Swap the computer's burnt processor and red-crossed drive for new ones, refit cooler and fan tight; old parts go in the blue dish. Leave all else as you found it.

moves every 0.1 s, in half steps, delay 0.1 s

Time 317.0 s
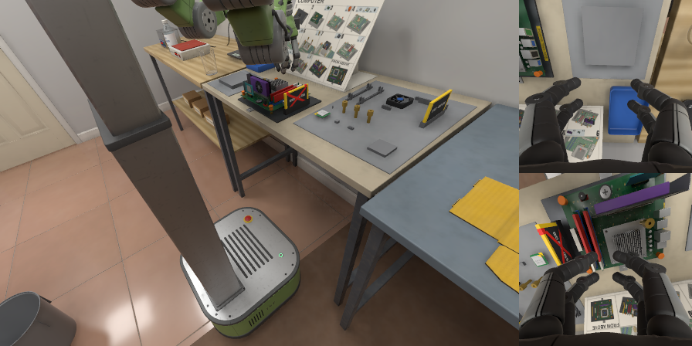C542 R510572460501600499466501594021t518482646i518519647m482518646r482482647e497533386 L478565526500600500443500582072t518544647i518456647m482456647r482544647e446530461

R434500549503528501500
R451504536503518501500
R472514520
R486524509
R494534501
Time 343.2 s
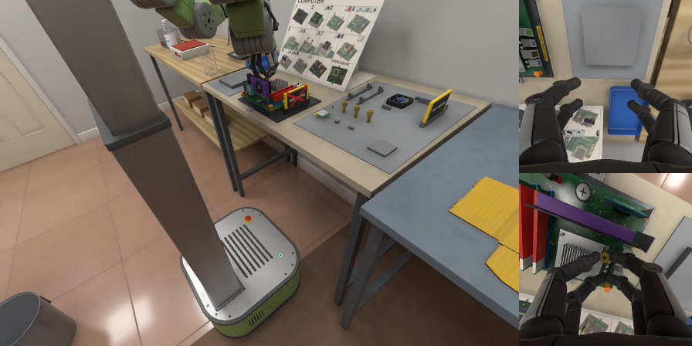C542 R494583474500600499415500552010t519486645i518513645m482506645r482495645e491530397 L478565526500600500443500582072t518544647i518456647m482456647r482544647e446530461

R509498487500594500500t500501500i500499500m500499500r500501500
R510500484500616500500t500500499i500500499m500500499r500500499
R509500482500612500500t500501500i500499500m500500501r500501500
R505498487500572500500t500505498i500492497m500493497r500508497
Rt500510496i500484494m500485493r500515493
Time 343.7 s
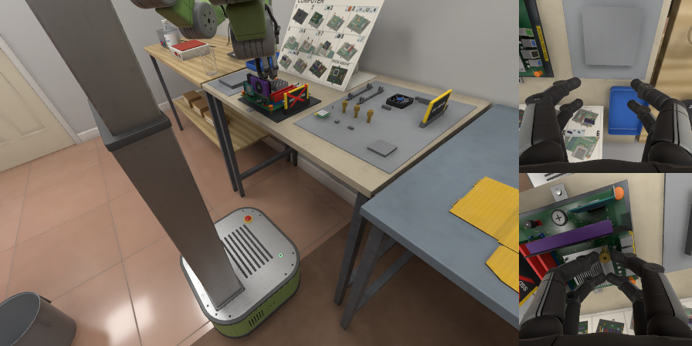C542 R496583471500600500472500596014t518485645i518514645m482508645r482493645e492532395 L478565526500600500443500582072t518544647i518456647m482456647r482544647e446530461

Rt500511496i500483493m500483492r500516492
Rt500511496i500483493
Rm500484492
hold
R499498498500492500500t500510496i500485494m500486493r500514493
R495498504500452500500t500509497i500486495m500487494r500513494
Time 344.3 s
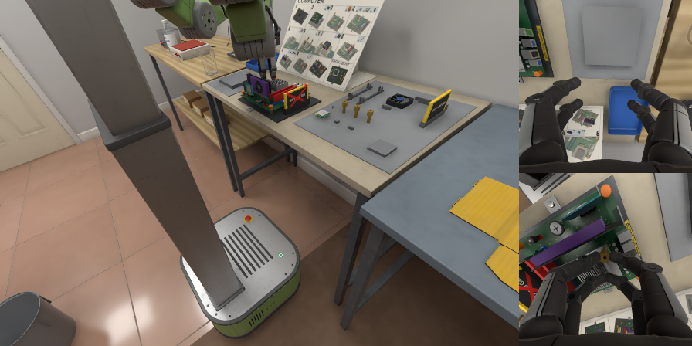C542 R497583470500600500483500599010t518487645i518512645m482506645r482495645e492532394 L478565526500600500443500582072t518544647i518456647m482456647r482544647e446530461

R494498510500408500500t500508497i500487495r500512494
R490500511500384500500m500488495
R487500510500386500500t500505497i500491496m500492496r500508496
R491498504501428502500t500502499i500497499m500497499r500503499
R497498499503482501500t500499500i500501500m500501500r500499500
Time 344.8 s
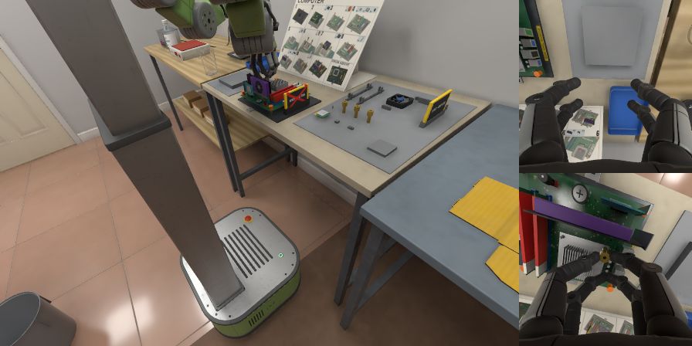C542 R494583474500600499416500554010t518486645i518512645m482507645r482495645e491530397 L478565526500600500443500582072t518544647i518456647m482456647r482544647e446530461

R506498493502546499500i500502500r500499500
R511500486500594500500i500501500
R511500481500616500500t500499500i500501500m500500499r500499500
R507498481500612500500m500501501r500499501
R503498488500572500500t500504499i500492498m500493498r500506498
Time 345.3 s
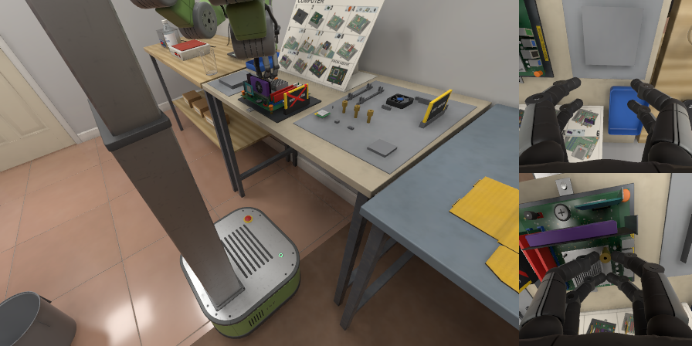C542 R496583471500600500463500593015t518484646i518515646m482508645r482493645e492532395 L478565526500600500443500582072t518544647i518456647m482456647r482544647e446530461

R502500495500518500500t500510496i500485494m500488494r500511494
R498500505500456500500t500512495i500482492m500483491r500517491
R494498511500406500500
R490498511500382500500t500511496
R487498510500386500500t500508497i500487495m500488494r500512494
